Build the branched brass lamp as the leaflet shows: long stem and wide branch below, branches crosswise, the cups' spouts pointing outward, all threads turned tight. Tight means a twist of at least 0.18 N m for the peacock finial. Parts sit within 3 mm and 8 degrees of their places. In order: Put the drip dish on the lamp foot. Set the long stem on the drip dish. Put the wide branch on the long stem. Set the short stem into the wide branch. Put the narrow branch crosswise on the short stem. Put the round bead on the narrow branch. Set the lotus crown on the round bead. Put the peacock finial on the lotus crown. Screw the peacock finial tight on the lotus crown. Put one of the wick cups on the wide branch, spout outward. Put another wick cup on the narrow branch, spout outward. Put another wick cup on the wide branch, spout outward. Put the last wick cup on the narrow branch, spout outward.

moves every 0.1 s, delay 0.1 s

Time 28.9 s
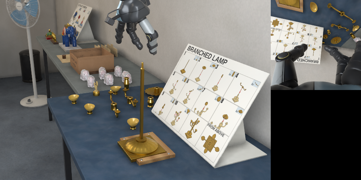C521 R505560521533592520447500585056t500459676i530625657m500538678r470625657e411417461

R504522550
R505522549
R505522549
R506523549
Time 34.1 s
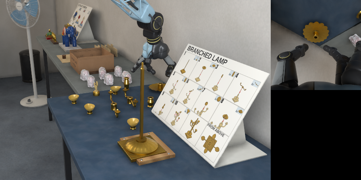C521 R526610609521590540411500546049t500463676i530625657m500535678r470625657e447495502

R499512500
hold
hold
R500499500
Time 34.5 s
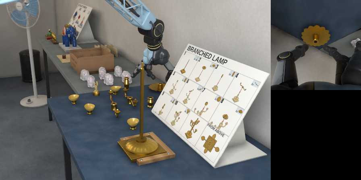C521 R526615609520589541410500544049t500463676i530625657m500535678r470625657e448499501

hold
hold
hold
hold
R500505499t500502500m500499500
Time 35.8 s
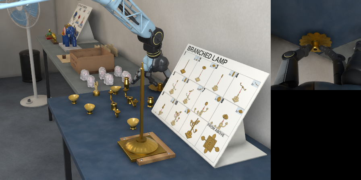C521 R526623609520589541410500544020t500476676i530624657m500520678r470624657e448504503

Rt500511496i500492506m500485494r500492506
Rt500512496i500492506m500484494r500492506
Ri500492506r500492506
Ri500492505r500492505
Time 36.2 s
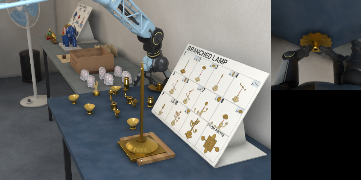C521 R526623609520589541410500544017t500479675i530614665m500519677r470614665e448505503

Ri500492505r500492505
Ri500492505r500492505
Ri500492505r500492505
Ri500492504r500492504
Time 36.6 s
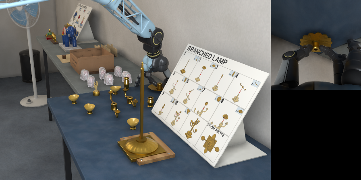C521 R526623609520589541410500544017t500479675i530605671m500519677r470605671e448504503

Ri500493504r500493504
Ri500494503r500494503
R500499499
hold
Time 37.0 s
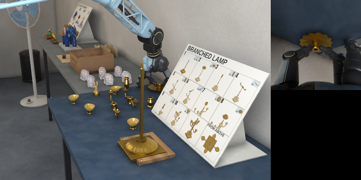C521 R526623609520589541410500544017t500479675i530597675m500519677r470596676e448504503

hold
R500499500
hold
R500495499
R500488499
R502477496500502500500
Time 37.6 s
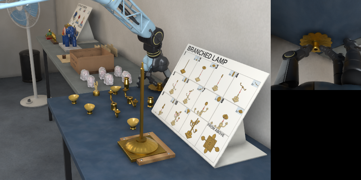C521 R526623609520589541410500544017t500479675i530596676m500519677r470595676e448504503

R503467492500503500500
R505458485500505501500
R505454477500506502500
R504455469500508502500
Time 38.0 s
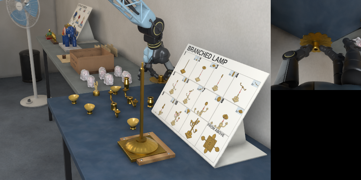C521 R527611606521589540412499548017t500479675i530595676m500519677r470595676e447493500

R501458464499508502500
R495462459499508502500
R491466457499508502500
R487470455499507501500
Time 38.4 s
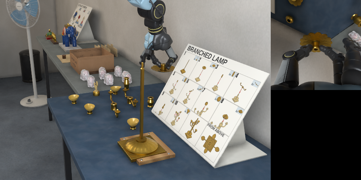C521 R527593592524589538418497557017t500479675i530595676m500519677r470595676e445471492

R485472455499506501500e481453481
R484474453498506501500e480455480
R484475453498506501500e480458478
R485477452499506501500e481461476
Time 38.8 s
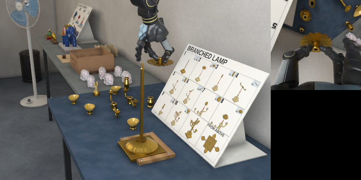C521 R521582573526590535424497565017t500479675i530595676m500519677r470595676e437451483

R485478451499506501500
R487478451499506501500
R488478451499506501500
R491478450499506500500
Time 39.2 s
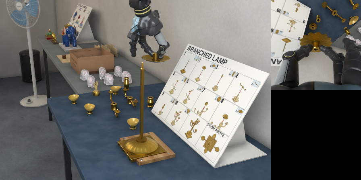C521 R515573554529590533430497571017t500479675i530595676m500519677r470595676e430435472

R491478450499507500500
R491479450499507501500
R492479450499507501500
R493480449499506500500
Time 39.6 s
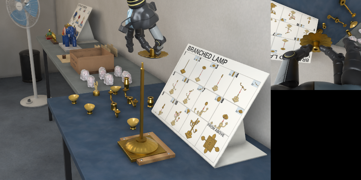C521 R512564533532590530437497577017t500479675i530595676m500519677r470595676e422423461

R492480449499506500500
R491480449499506500500
R492481449499507500500
R491482449500507500500
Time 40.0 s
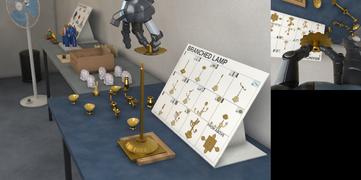C521 R508556512535590526443498582017t500479675i530595676m500519677r470595676e413414449

R491483449500507500500e476484476
R491485448500506500500e476486477
R490487448500506500500e477487477
R491491450500506500500e480490477
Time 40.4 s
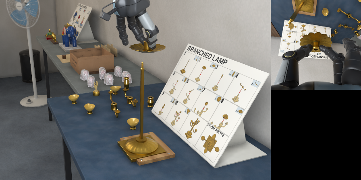C521 R505549491538589523451498587017t500479675i530595676m500519677r470595676e403407438

R492496455500506500500e485492481
R493503465499505500500e492496487
R496508477499503500500e500499493
R498509488e504501498
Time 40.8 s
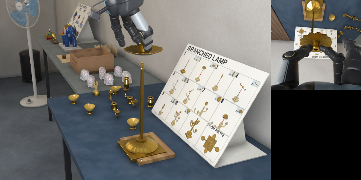C521 R501547473540589521459498591017t500479675i530595676m500519677r470595676e397403429

R499506496500501500500e503501500
Re501501501
R500499500
hold
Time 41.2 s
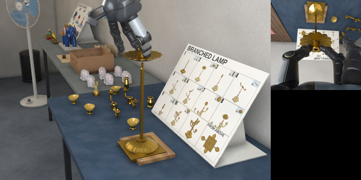C521 R501550470541589520460498592017t500479675i530595676m500519677r470595676e398403428

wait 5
R500500500
hold
R500500500
hold
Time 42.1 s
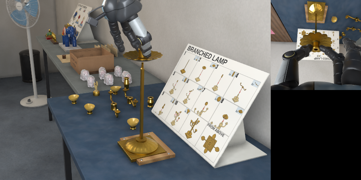C521 R501550470541589520460498592017t500479675i530595676m500519677r470595676e398404428

hold
R500504500500500501500
R500508500
R500511499500500501500
R499511499
R499511499
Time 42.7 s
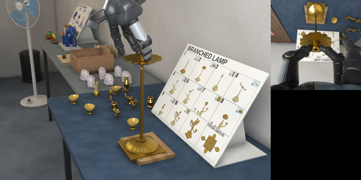C521 R501553470540590520460498592017t500479675i530595676m500519677r470595676e401404429

R500511500
R500513500
R499516500501500498500
R499525500501500496500
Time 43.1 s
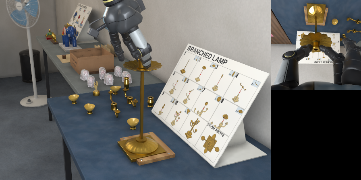C521 R501558470540590520460497592017t500479675i530595676m500519677r470595676e405406429

R499534499502500495500
R499543499503500493500
R498549499504500493500
R498552500503500495500
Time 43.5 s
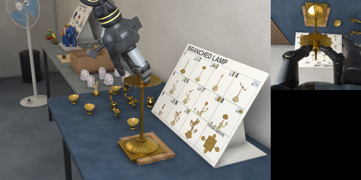C521 R501571470546586522460498592017t500479675i530595676m500519677r470595676e418411427

R499554500
R499554500
R499553500
R500547500
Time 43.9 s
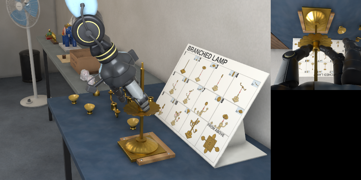C521 R501593470549584524460497592017t500479675i530595676m500519677r470595676e440426426

R499541500
R499529500
R499520500
R499509500e509510498
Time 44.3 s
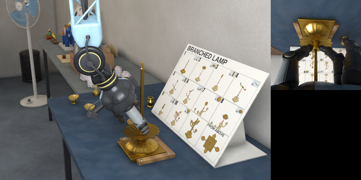C521 R501610470549584524460497592017t500479675i530595676m500519677r470595676e454440429

R500503500e504504497
hold
hold
hold
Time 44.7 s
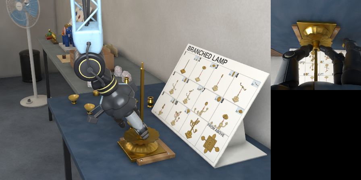C521 R501613470549584524460497592017t500479675i530595676m500519677r470595676e457442429

hold
hold
R500500500t500506498m500490497
R500501500t500501500m500499500
Rt500499500m500501500
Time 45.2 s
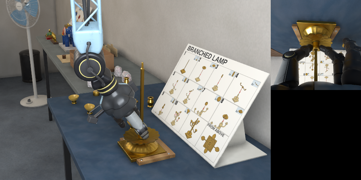C521 R501613470549584524460497592017t500479675i530595676m500520677r470595676e457442429

hold
Rt500499500
R499499500t500499500m500501500
R494495498t500495500m500504500
R488489498t500489500i500514492m500509500r500514492
